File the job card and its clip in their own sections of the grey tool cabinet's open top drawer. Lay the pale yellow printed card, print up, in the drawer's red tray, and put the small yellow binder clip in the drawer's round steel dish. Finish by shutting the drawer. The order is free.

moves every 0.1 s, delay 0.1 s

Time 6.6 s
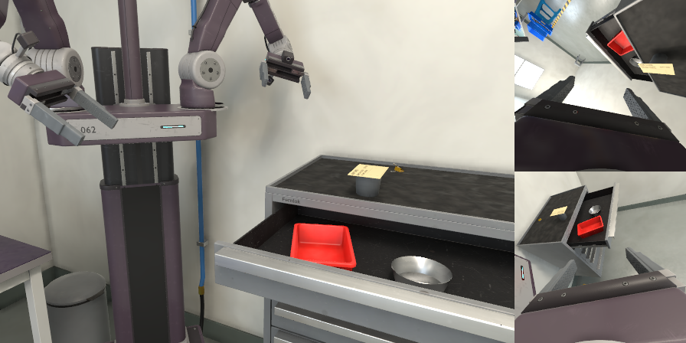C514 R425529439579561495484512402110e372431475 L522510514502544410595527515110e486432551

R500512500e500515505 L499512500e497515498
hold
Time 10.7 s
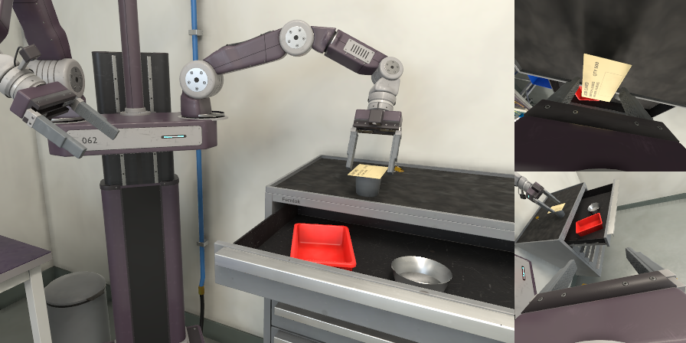C514 R425533439579561495484512402110e372438476 L571557483477587456589500455089e528476523

hold
L498498500500500499497
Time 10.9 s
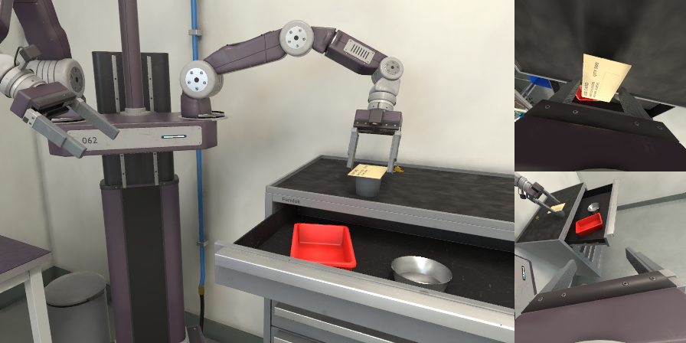C514 R425533439579561495484512402110e372438476 L571557483477587456589501455086e528477523

hold
L499499500500500500497
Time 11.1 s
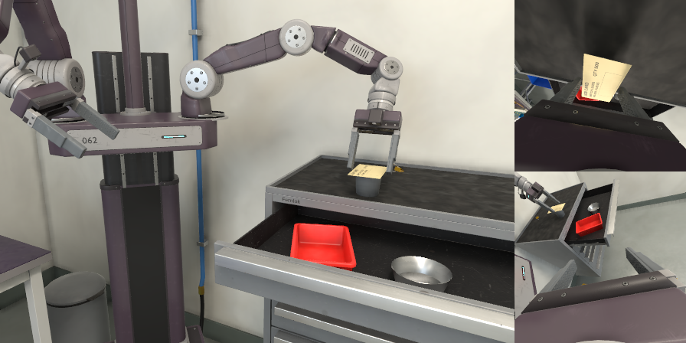C514 R425533439579561495484512402110e372438476 L571557483478587456589500455083e528476523

hold
L499499501499500500497
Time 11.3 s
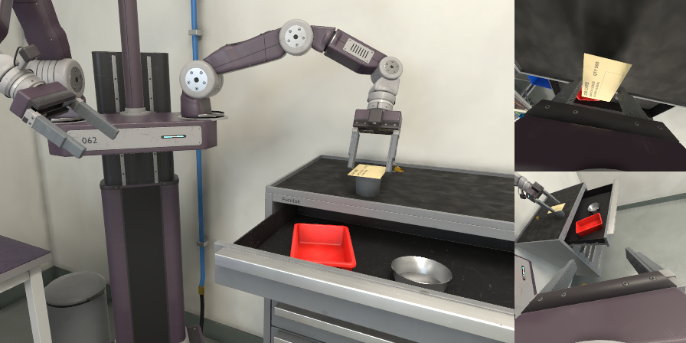C514 R425533439579561495484512402110e372438476 L571557483477587456589500455080e528476523

hold
L499498501500500500497
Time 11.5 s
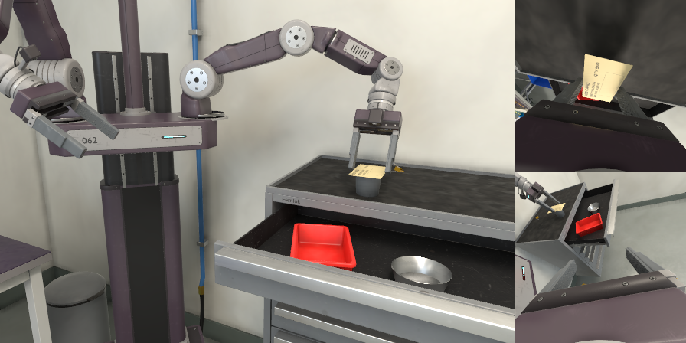C514 R425533439579561495484512402110e372438476 L571557483477586455589500455077e528476523

hold
L498499500
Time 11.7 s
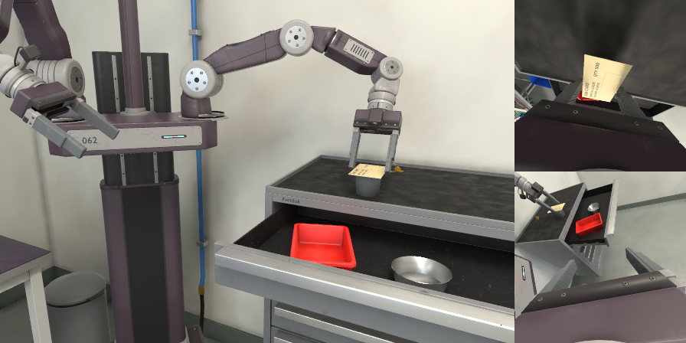C514 R425533439579561495484512402110e372438476 L571557483477586455589500455076e528476523

hold
L499499500
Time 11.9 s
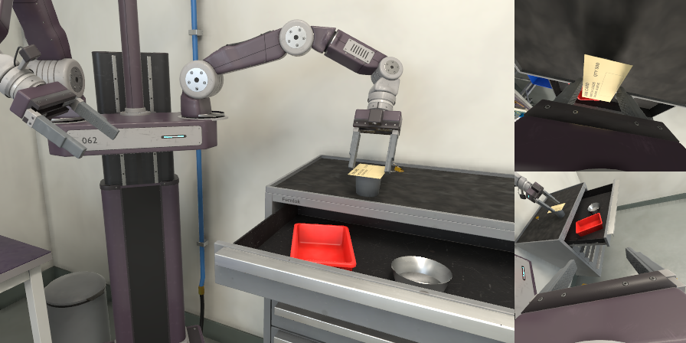C514 R425533439579561495484512402110e372438476 L571557483477586455589500455076e528476523

hold
hold
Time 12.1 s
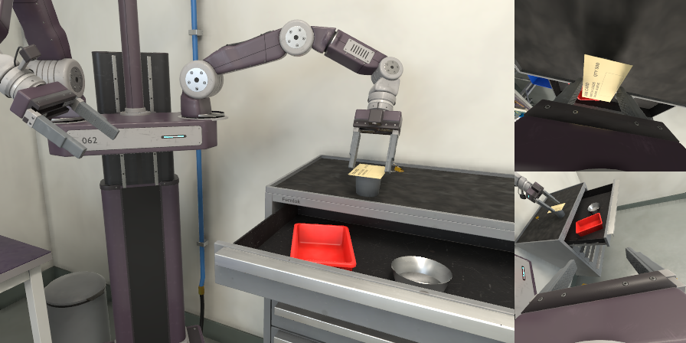C514 R425533439579561495484512402110e372438476 L571557483477586455589500455076e528476523

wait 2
L498498501
hold
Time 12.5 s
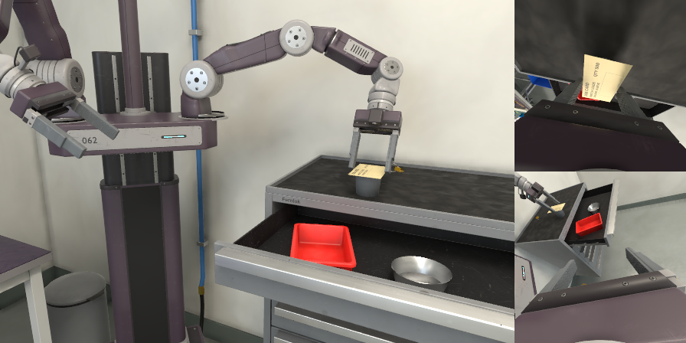C514 R425533439579561495484512402110e372438476 L571557483477586455589500455076e528476523

L498498500
hold
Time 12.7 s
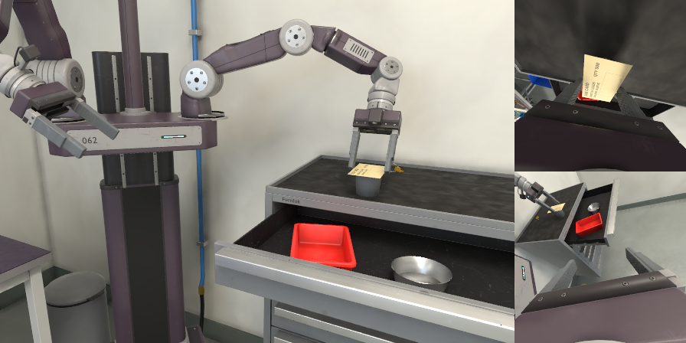C514 R425533439579561495484512402110e372438476 L571557483477586455589500455076e528476523

hold
hold
L497486496499500499500
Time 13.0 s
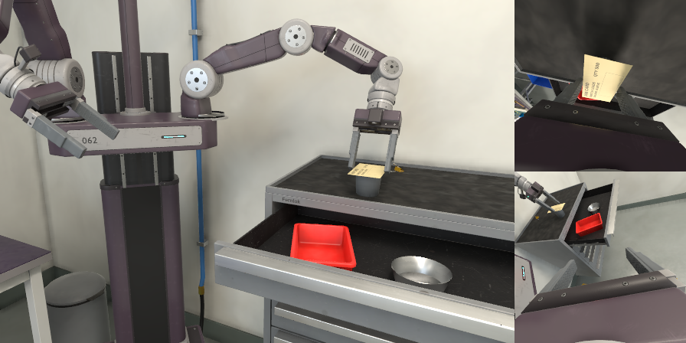C514 R425533439579561495484512402110e372438476 L571557483477586455589500455076e528476523

L496475488498499499500
L491474473496498498500
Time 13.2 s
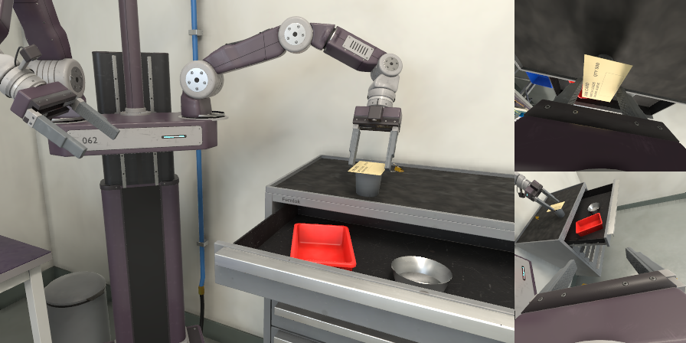C514 R425533439579561495484512402110e372438476 L571555482478586455589499455076e527474523

L487480460494498497500
L483487454493497497500
